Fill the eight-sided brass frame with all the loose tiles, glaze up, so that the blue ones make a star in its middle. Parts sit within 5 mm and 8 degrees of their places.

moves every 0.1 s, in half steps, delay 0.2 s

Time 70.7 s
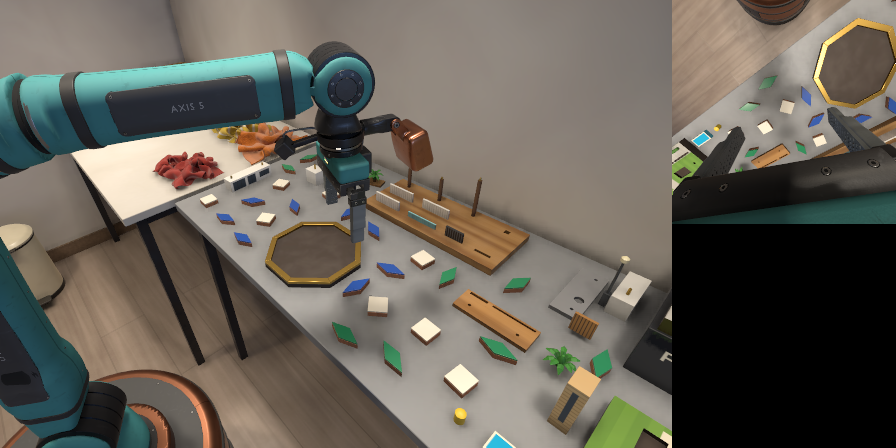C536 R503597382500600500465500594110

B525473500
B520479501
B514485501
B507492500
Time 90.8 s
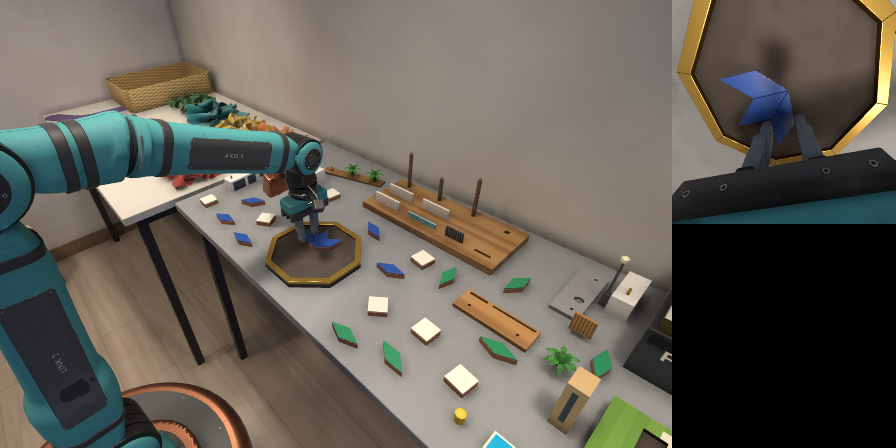C536 R476654444500600500425500434038

R498490499
R498480499
R490474499502502501503
R476474500502504501500
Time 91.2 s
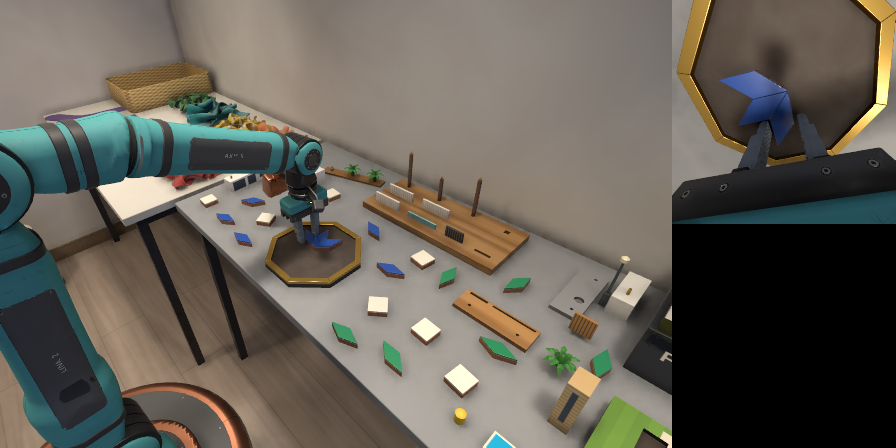C536 R476654444500600499425500434036

R451480502500508500500
R420490505500512500500
R397496508500516500500
R386500509500516500500
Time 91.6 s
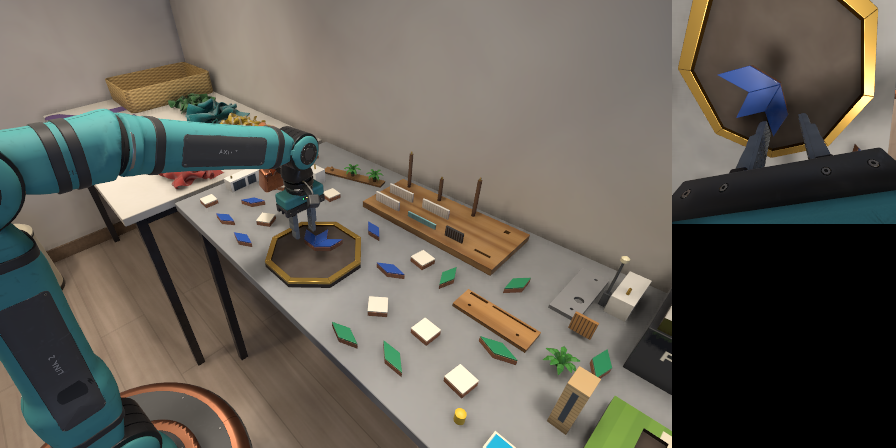C536 R473650444500600500423500436039

R384502507500516500500
R384502508500516500500
R389504506502516501500
R396506506502516501500
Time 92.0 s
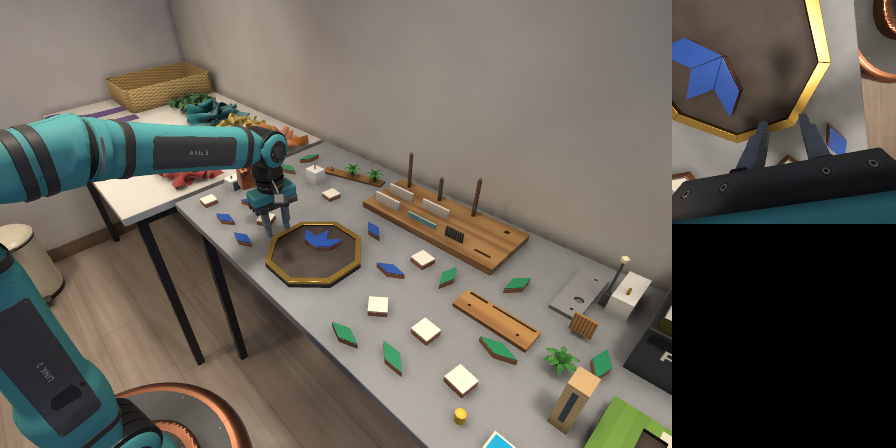C536 R455650446500600499418500443039

R415512504502516501500
R441516502502514501500
R468516501
R485510499
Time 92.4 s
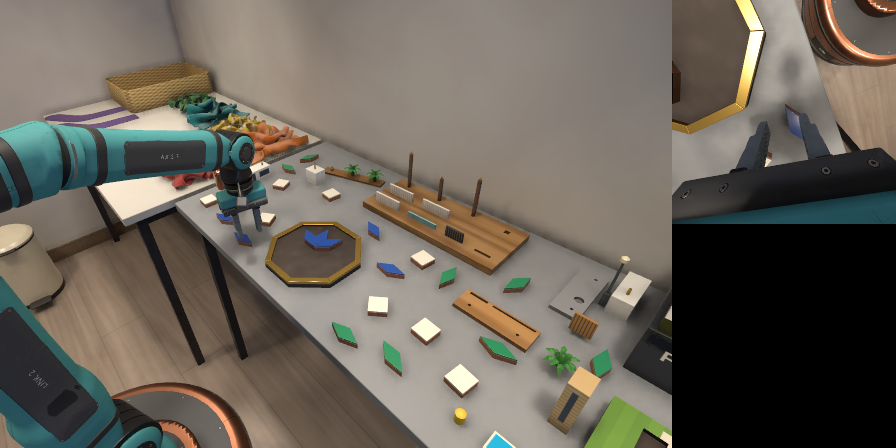C536 R437651447501600500413500451039

hold
hold
hold
R500508500
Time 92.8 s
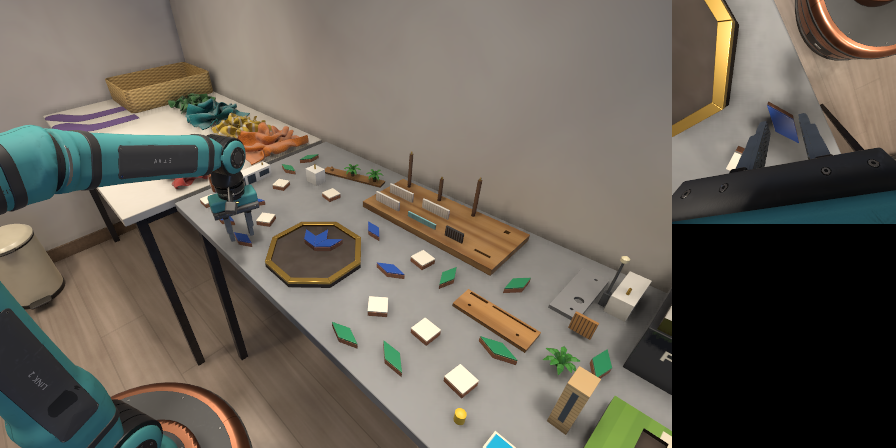C536 R432654448500600500411500455039

R500518500
R500520500
hold
hold
hold
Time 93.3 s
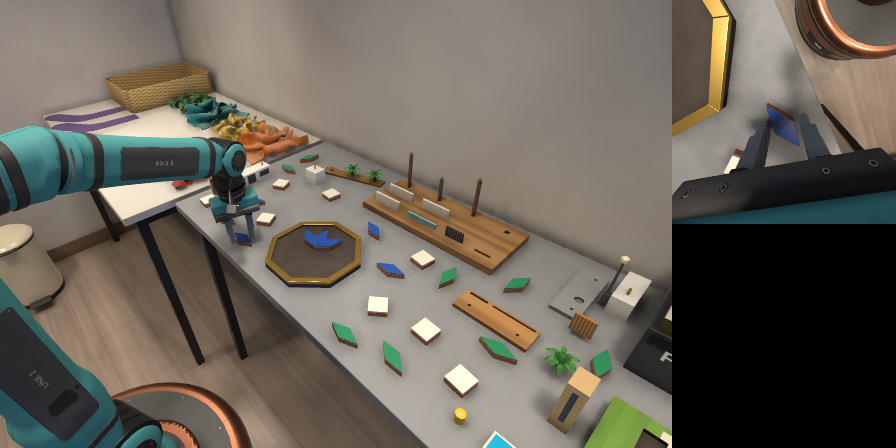C536 R433656448500600500411500455039

R499498497500500500486
hold
hold
hold
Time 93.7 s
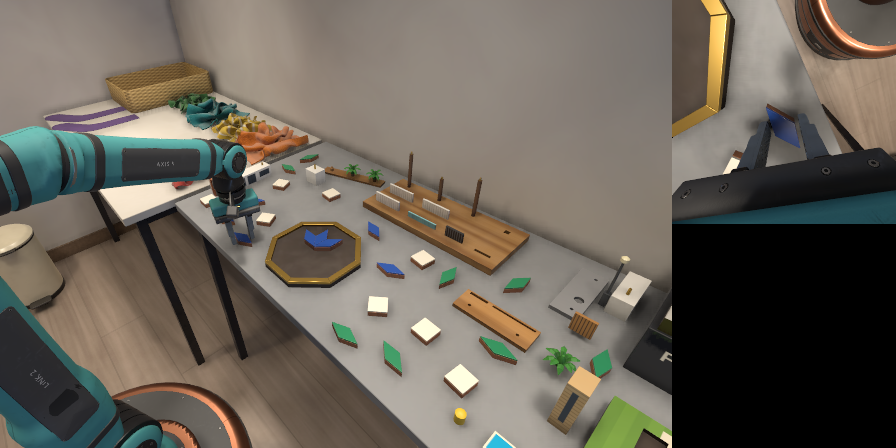C536 R433657448500600500411500455028

R504488497500498500496
R512470495500496500500
R534454486500492500500
R568446472500490500500
R601452463500488500500
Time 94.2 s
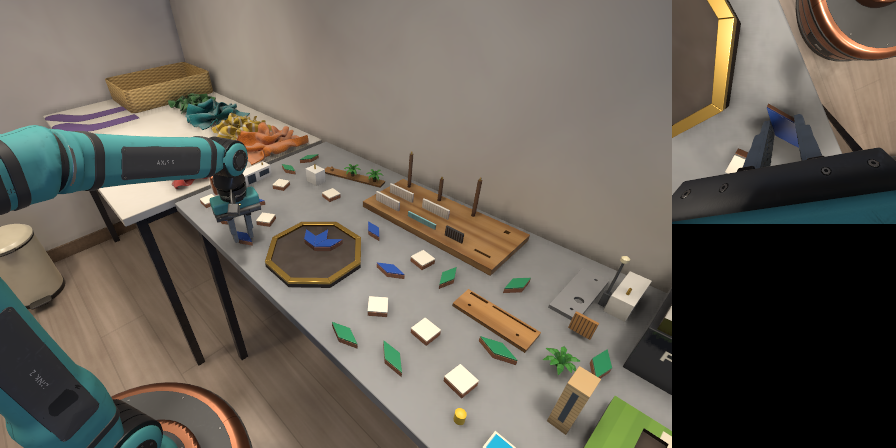C536 R434654448500600500411500453028

R621464455500488500500
R628478454499486497500
R629490452499486497500
R630494452499486497500
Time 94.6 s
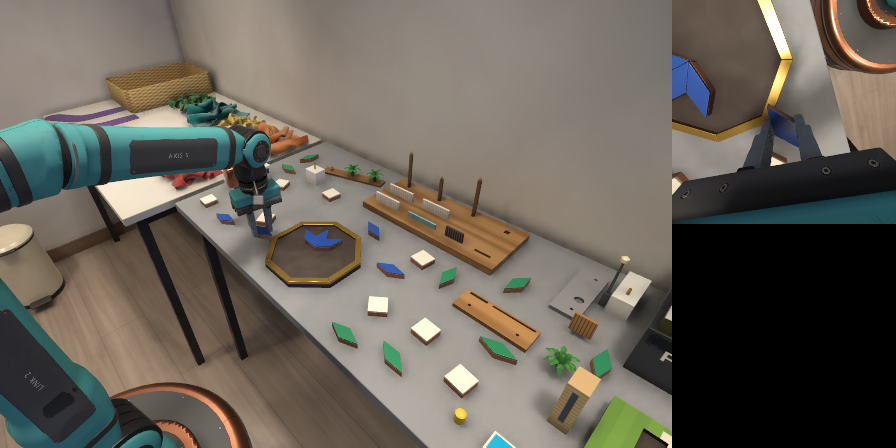C536 R451647442499600500415499447028

R630498452498486499500
R625498453498486499500
R618502457498486499500
R596506462500488497500
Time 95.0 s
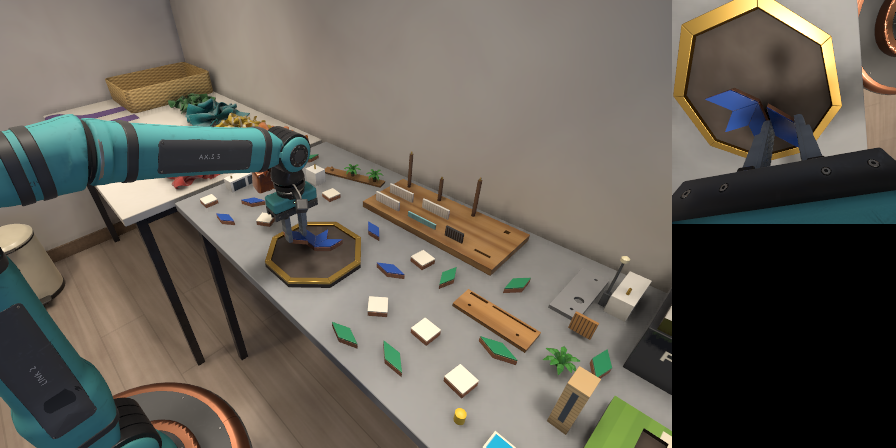C536 R473646434499600500420500440028

R568512472500490497500
R540512483500492497500
R516508493
hold
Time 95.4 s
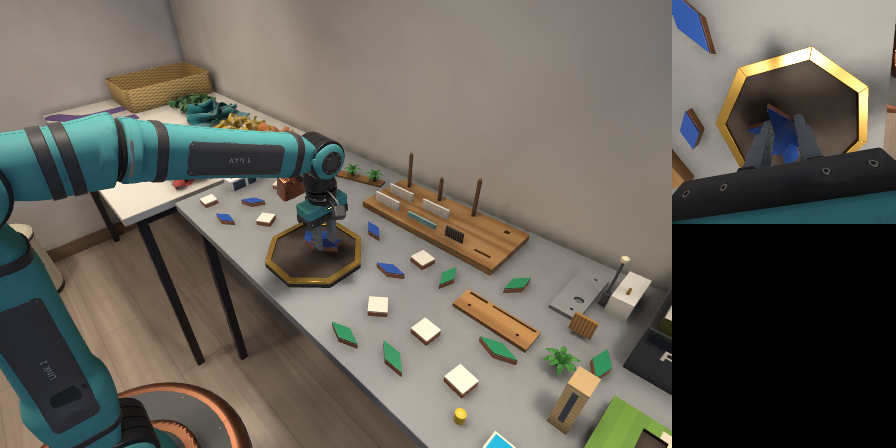C536 R489648428500600500424500435028

hold
hold
R497510500
R497522500
R497528503500498500500
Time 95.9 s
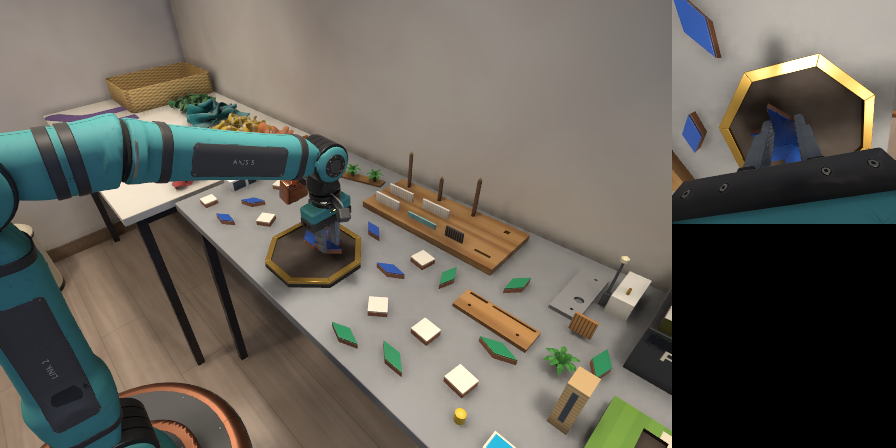C536 R490649428500600500425500434028

R499524504
hold
hold
hold
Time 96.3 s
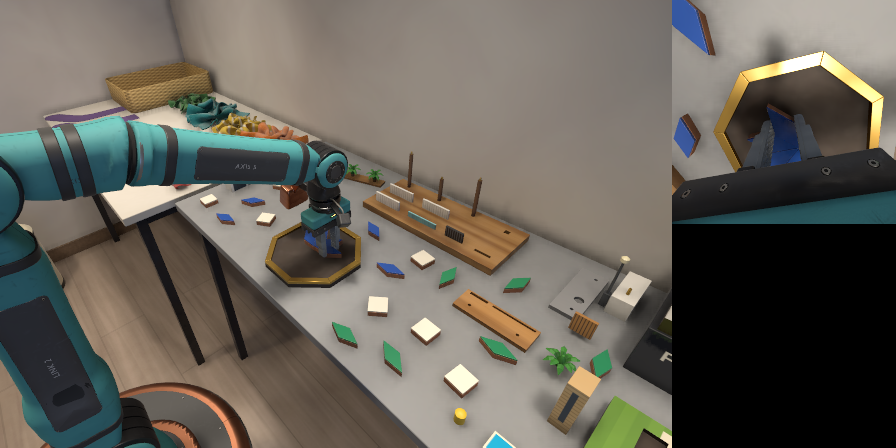C536 R490653428500600500426500433028

R499498499500500500510
R499498499500500500508
hold
hold
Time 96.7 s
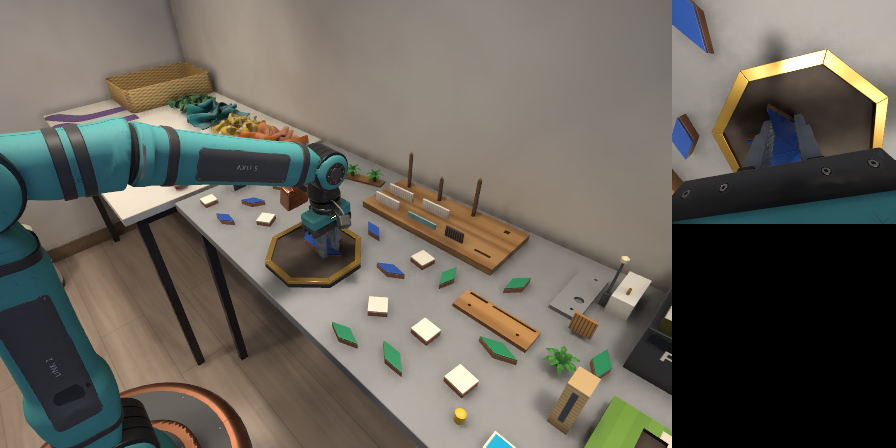C536 R490654429500600500426500433036

R499496499
R499486499
R503476497500502500503
R516472491
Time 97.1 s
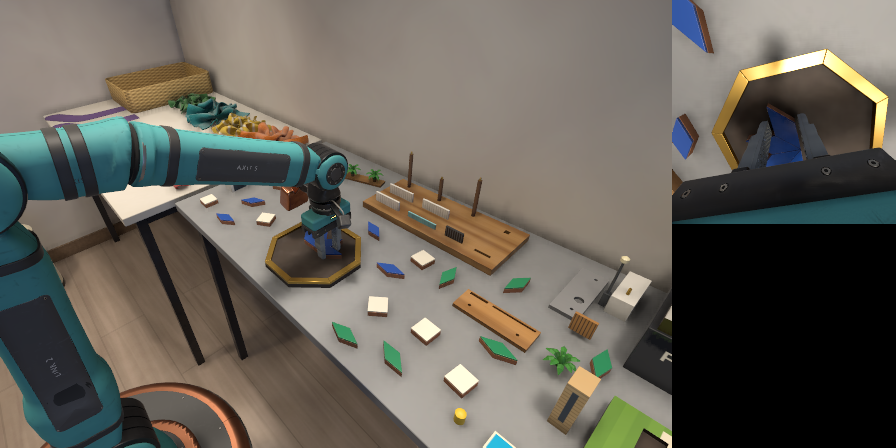C536 R490654429500600500426500433036

R537478482500506500500
R570488469500508500500
R598496458500512500500
R618502450500514500500
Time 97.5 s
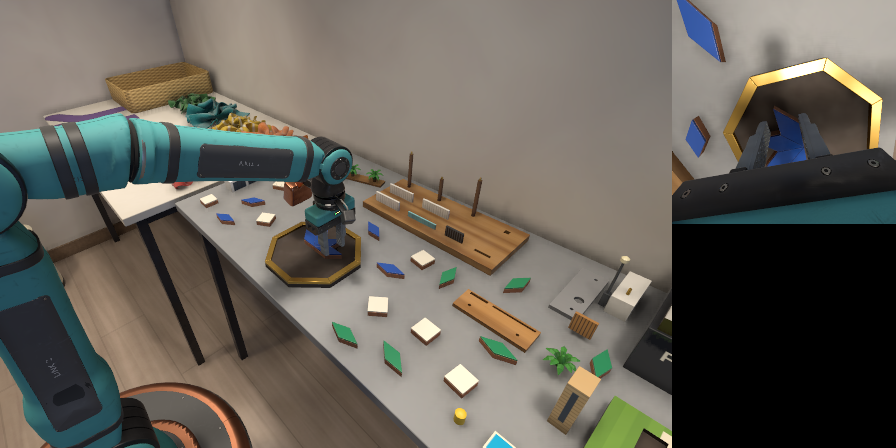C536 R494650427500600500424500435039

R623504448500516500500
R615506450500516500500
R603508455498514499500
R575514467498512499500
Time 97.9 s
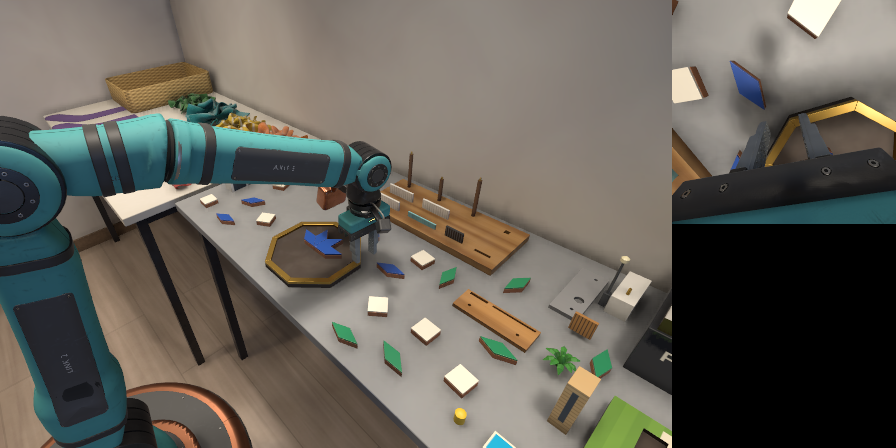C536 R513651419499600500419499441039

R549518477499508497500
R522514488501506498500
R508506495
hold
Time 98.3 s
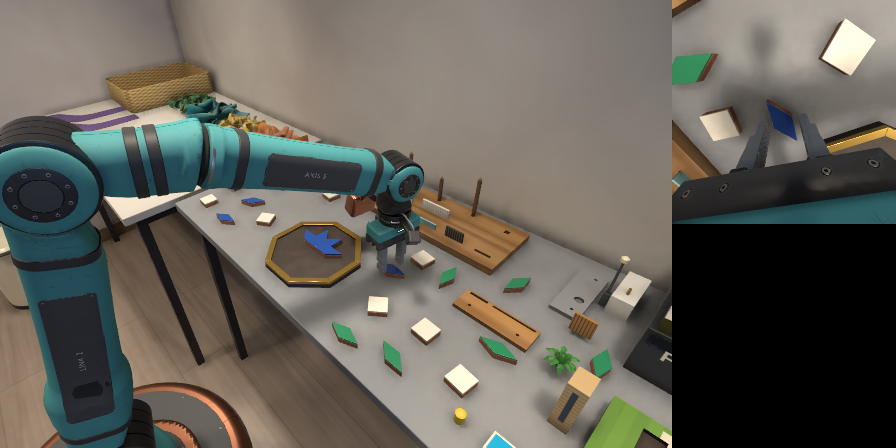C536 R526653414499600500415499447039

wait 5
R497498501
hold
hold
hold
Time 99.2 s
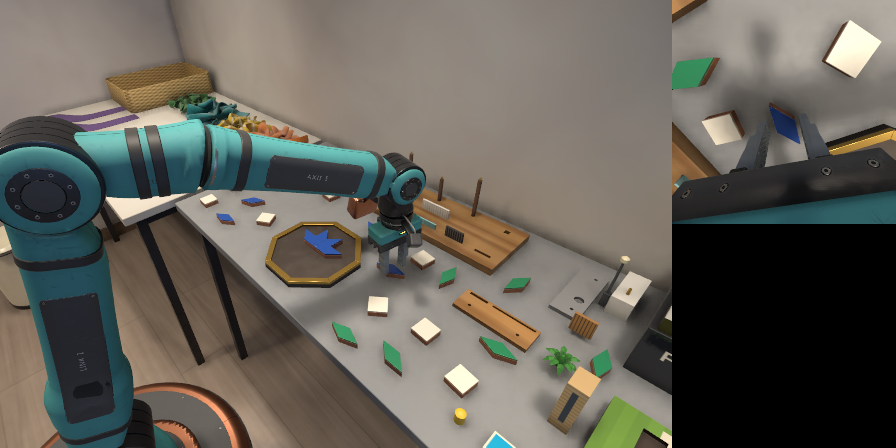C536 R527654414500600500415500448039

R497508501
R496518502
R496520502
R496512502
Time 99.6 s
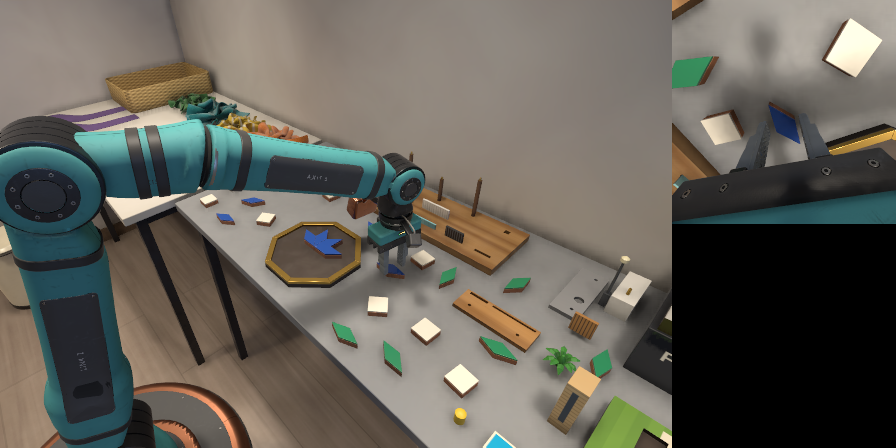C536 R526655414500600500415500448039

hold
hold
R498498499500500500486
hold
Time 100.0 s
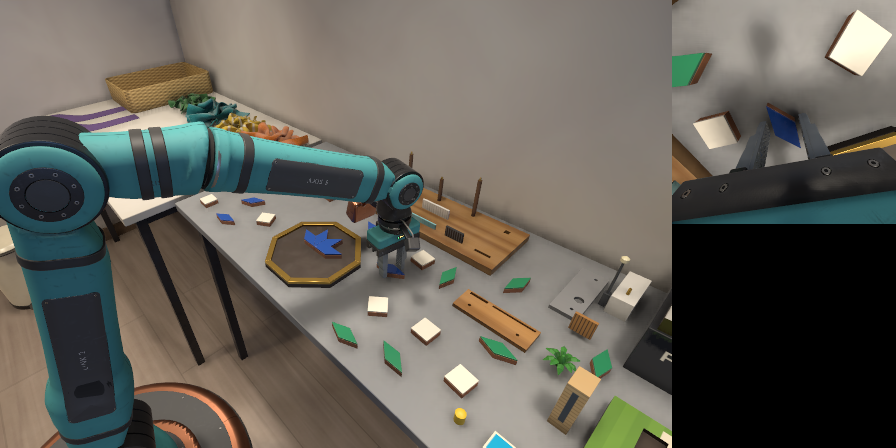C536 R526657414500600500415500448039

hold
hold
R498494499
R493480500500506500496
R483460501500514500500
